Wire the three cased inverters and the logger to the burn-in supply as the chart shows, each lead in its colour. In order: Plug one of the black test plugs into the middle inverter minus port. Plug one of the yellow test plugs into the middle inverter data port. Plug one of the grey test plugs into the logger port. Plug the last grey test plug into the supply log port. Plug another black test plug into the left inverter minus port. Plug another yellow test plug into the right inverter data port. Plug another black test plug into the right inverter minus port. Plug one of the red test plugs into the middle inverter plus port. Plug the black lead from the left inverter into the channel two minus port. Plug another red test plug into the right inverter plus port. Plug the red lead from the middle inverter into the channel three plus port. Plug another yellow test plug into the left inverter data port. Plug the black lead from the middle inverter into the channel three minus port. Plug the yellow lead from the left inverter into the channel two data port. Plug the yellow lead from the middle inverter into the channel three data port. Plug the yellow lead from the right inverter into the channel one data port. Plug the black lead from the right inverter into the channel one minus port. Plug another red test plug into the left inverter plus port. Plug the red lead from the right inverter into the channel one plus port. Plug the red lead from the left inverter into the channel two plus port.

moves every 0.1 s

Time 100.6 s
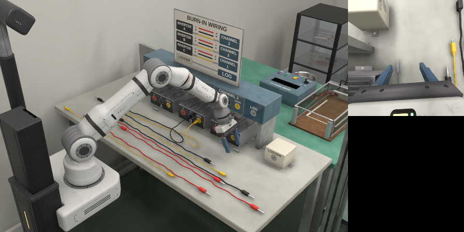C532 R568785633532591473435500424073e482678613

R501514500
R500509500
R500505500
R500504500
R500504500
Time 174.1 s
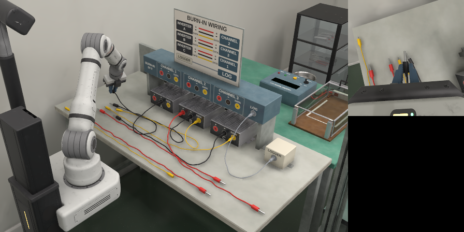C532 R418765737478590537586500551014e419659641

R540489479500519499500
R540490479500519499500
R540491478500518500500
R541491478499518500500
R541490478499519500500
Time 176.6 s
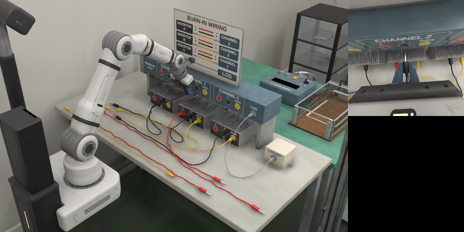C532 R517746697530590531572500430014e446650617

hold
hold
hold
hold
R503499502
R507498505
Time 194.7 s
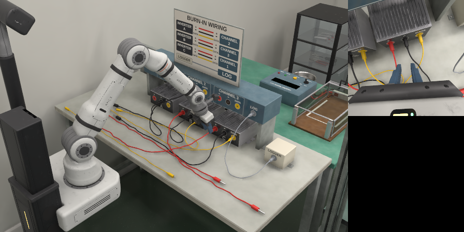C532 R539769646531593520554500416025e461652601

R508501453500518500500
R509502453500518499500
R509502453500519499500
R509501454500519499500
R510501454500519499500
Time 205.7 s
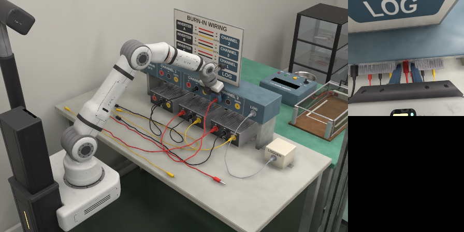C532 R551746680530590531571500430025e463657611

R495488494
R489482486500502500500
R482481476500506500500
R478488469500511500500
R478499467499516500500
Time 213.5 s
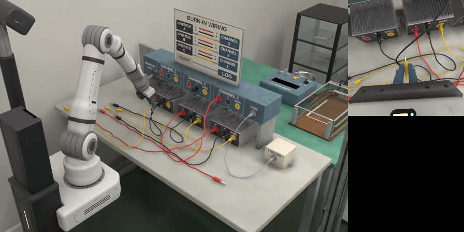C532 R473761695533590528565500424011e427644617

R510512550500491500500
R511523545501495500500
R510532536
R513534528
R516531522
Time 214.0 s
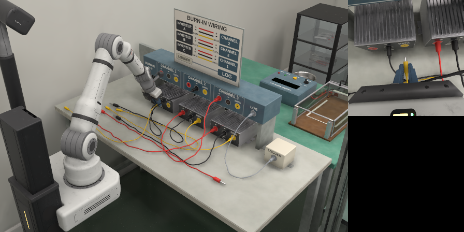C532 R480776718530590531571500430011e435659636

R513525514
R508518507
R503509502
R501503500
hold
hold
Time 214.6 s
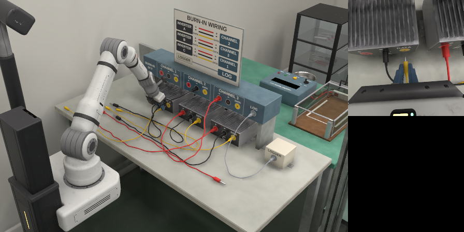C532 R483783722530590531571500430011e438666642

R504500504
R508500508
R509500508
R506499506
R506499506
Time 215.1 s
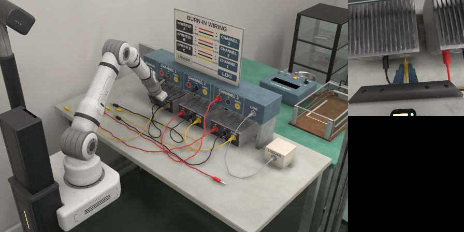C532 R486783725530590531571500430011e440668643

R507500507
R508499508
R508500508
R508500508
R508500508
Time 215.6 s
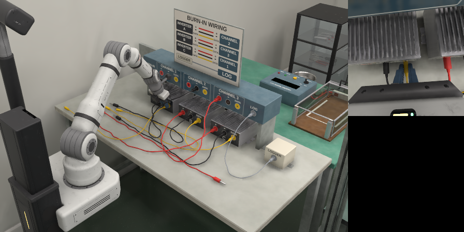C532 R489783727530591530571500430011e441671645

hold
hold
R502500502
R500500500
R499500499
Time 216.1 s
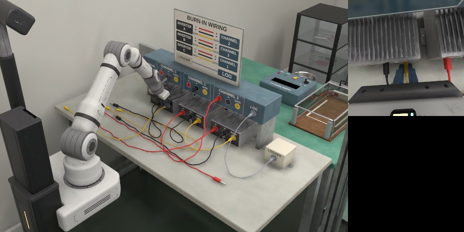C532 R489783727530590531571500430011e441670644

hold
hold
R499499499500500500513
hold
hold
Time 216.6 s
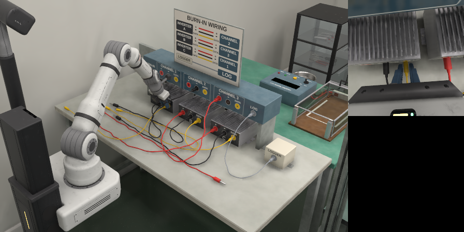C532 R488783727531590531571500430021e441670644

R500500500
R498496499
R495488496
R489480495500496500500
R482478497500490500500
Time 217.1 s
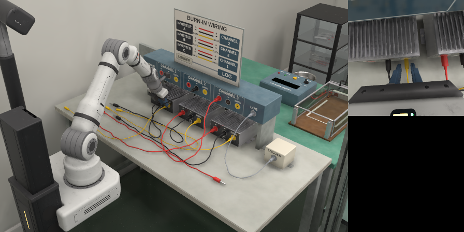C532 R486778726530590532573500432024e439666642

R478482500500485500500
R478487502500482500500
R478492504500481500500
R477495506499482500500
R477498507499482500500
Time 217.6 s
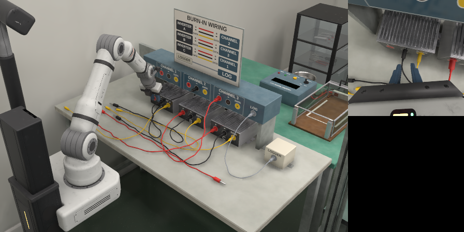C532 R475772727520590539589500455024e435661638

R477499507500481500500
R477500507500481501500
R477501507500481501500
R477501508500481500500
R477501507500482500500
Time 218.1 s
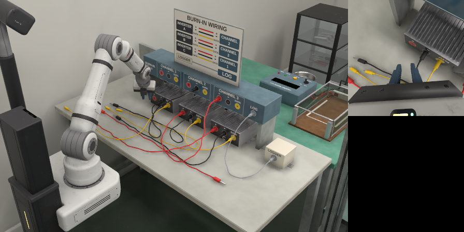C532 R461772731503590543600500492024e433661639

R477501507500482500500
R477501507500481500500
R476501506500481500500
R477501506500481500500
R477501506500482500500
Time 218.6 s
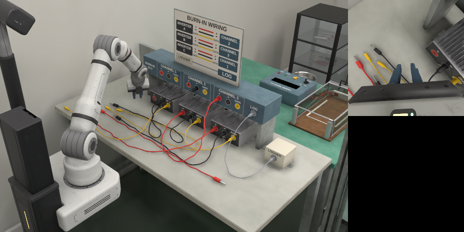C532 R448773735489591541596500527024e431663641

R477502506500482500500
R477502506500481500500
R477502506500481501500
R477502506500482501500
R477503506500482500500
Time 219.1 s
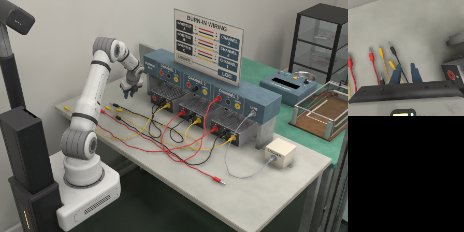C532 R437774738476591535583500556024e429667646

R478503506500482500500
R478503505500482500500
R477505505500483500500
R475507506500484500500
R478511506500488500500
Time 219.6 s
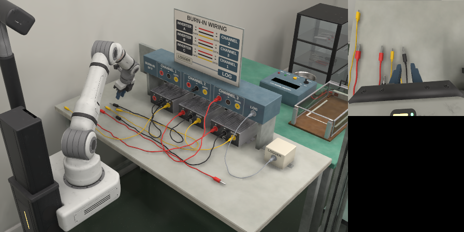C532 R423777741466591524558500582024e426673651

R484512505
R491510502
hold
R499501500
hold
hold
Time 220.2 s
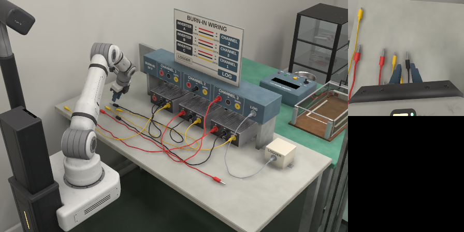C532 R419781743465591523554500584024e424676654

R499505502
R498512504
R498517504
R498518503
R499515502
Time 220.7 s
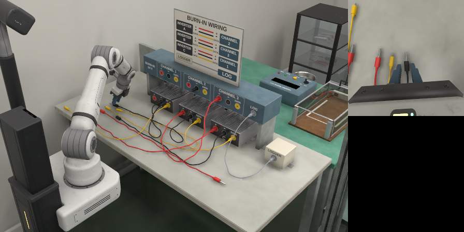C532 R418786744465591522554500584024e424680657

R499512501
R500508500
R500505500
R500503500
R500503500
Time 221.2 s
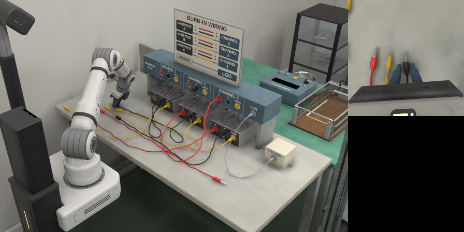C532 R417792745465591523554500584024e424683658

hold
hold
R500501500500500500476
hold
hold
hold
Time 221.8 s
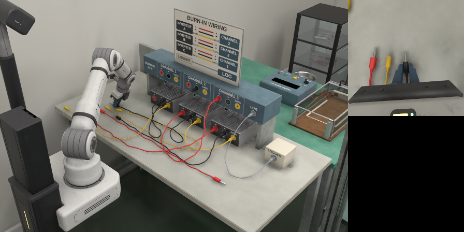C532 R418792745465591523554500584014e424683658

hold
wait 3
R504493496
R508485492
R514474488500502500500
R519468484500504500500
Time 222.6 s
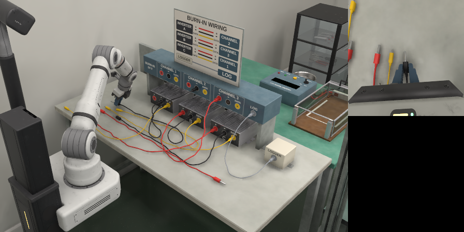C532 R421786742465591523555500583014e426678655

R524464480500507500500
R527464476500511500500
R528465474499515500500
R529468473499517500500
R531471472500518500500
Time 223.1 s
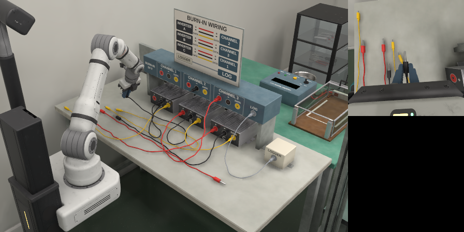C532 R436767729471591531573500569014e429660639

R532473470500518500500
R533475468500518500500
R533477467499518500500
R534479466499518500500
R534481466500517500500
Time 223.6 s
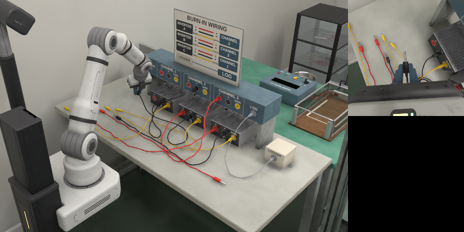C532 R452755713481590539590500543014e431646620

R535482466500518500500
R537483467499518500500
R538485467499518500500
R539486468500518500500
R540487468500518499500
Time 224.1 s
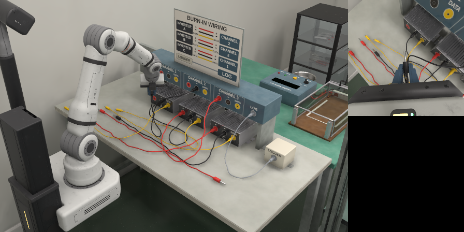C532 R474745693496590543600501507014e432640605

R541489469499518499500
R542491469499518500500
R543492470500518500500
R544493471500518500500
R545494472500518499500
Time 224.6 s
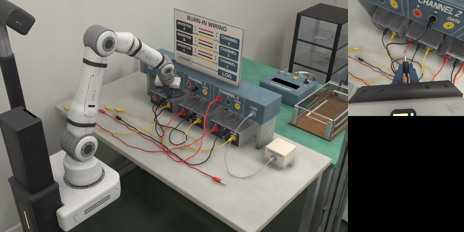C532 R495740678510590542597501476014e434638597

R546496472499518499500
R546497473499518500500
R546498474500518500500
R546499474500518499500
R547498474500516499500
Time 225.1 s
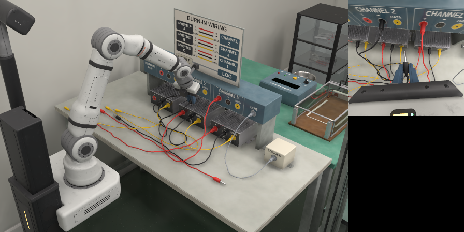C532 R522738662525590536582501442014e441639595

R547500476500513499500
R548506484500510500500
R546512494499506500500
R537517508
R527518518500501499500
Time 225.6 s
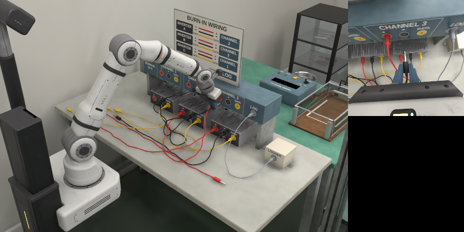C532 R547743656530590531572500430014e457648598

R519512519
R513505514
R506500507
R501499502
hold
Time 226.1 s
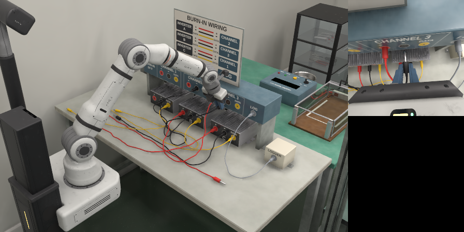C532 R553746662531590531571500430014e462653603

hold
R503500503
R506500506
R507500507
R506499506
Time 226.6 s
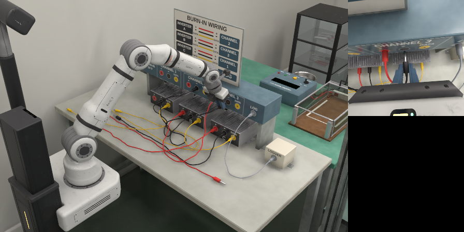C532 R554746664530590531571500430014e464654604

R506499505
R506500506
R507500507
R507500507
R508500507
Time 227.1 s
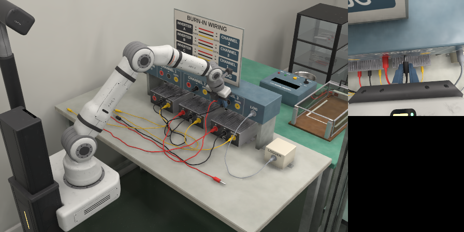C532 R558746667530590531571500430014e466657606

R508500508
R509500509
R511500511
R510500510
R508500508
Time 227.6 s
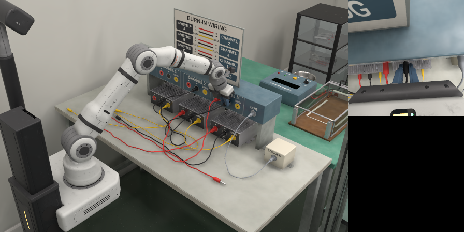C532 R560746670529591529571500430014e469661608

hold
hold
hold
R503500502
R500500500
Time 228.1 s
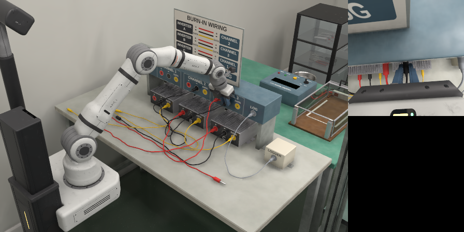C532 R561746670529591530571500430014e469661608

R500500499
hold
R500499499501500499500
hold
R500499499501500499511
hold
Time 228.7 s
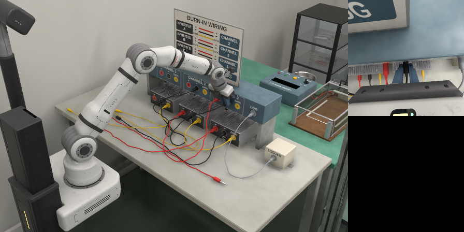C532 R561746670530590531571500430015e468660608

hold
hold
R499499500500500500500
R496492498
R490483496
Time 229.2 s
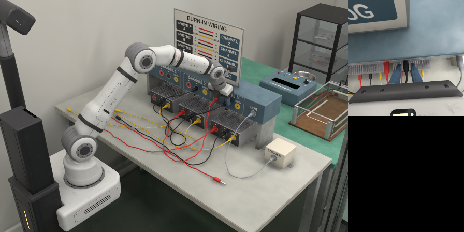C532 R559744669530590531571500430025e467659607

R478477496
R465478500500498500500
R455488507500496500500
R450500513500494500500
R449508516499491501500
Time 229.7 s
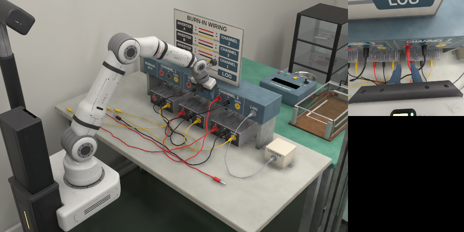C532 R538738672529590533576500435025e454648604

R448510517499488501500
R448510517500487500500
R448510517500487500500
R448510517500486501500
R448510517500486501500
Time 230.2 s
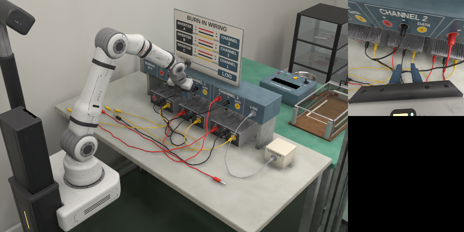C532 R509744682519590539590500456025e442643604

R448510517500486501500
R447510518500486501500
R448510518500487500500
R448510517500487500500
R448510516500486501500
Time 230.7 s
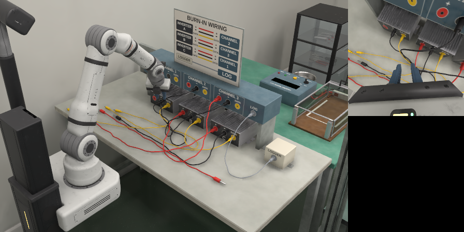C532 R480750691509590542598499480025e433640606

R448510516500486501500
R448510517500486500500
R448509517500486500500
R448510516500487501500
R448510516500486501500
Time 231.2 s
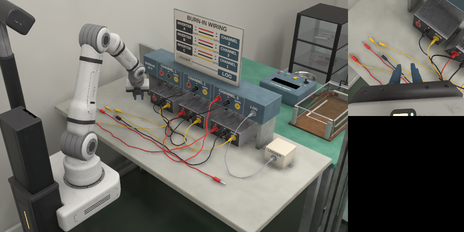C532 R455755700499590543600500503025e426641611

R447510517500486500500
R447510517500487500500
R448510516500487501500
R449510516500486501500
R448510517500486501500
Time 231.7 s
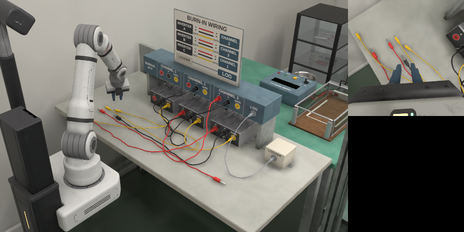C532 R423761710487591540595500531025e418643619

R447510517500486500500
R448510516501486500500
R449510516501487501500
R449509516500487501500
R448510516500486500500
